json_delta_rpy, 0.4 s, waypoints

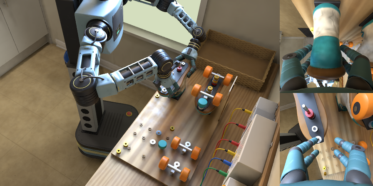R 408 -278 245, 16 24 -96, 82 -57 -1, 40, tips 19 -28 131, 19 28 131, -19 28 131, -19 -28 131. L 466 -51 155, -28 -77 -57, 94 -34 0, 66, tips 19 41 131, 19 -41 131, -19 -42 131, -19 42 131. Base. Camera 418 -1084 1118, -11 65 -75, 98 19 2

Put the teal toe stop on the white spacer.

{"right": {"position": {"x": 15.4, "y": -132.4, "z": -111.6}, "rotation": {"roll": -12.5, "pitch": 8.2, "yaw": -22.3}, "thumb": {"thumb_x": 0.0, "thumb_y": 0.2, "thumb_z": 0.0}, "index": {"index_x": 0.0, "index_y": 0.4, "index_z": 0.0}, "middle": {"middle_x": 0.0, "middle_y": 0.0, "middle_z": -0.1}, "ring": {"ring_x": 0.0, "ring_y": -0.9, "ring_z": 0.3}}, "left": {"position": {"x": 0.2, "y": -0.5, "z": 0.0}, "rotation": {"roll": 0.0, "pitch": -0.1, "yaw": 0.0}, "grip": 0.46, "thumb": {"thumb_x": 0.0, "thumb_y": -28.7, "thumb_z": -5.9}, "index": {"index_x": 0.0, "index_y": 43.5, "index_z": -12.1}, "middle": {"middle_x": 0.0, "middle_y": 43.5, "middle_z": -12.1}, "ring": {"ring_x": 0.0, "ring_y": -43.7, "ring_z": -12.1}}, "base": {"forward": 0.0, "left": -0.1, "turn_left": 0.0}}
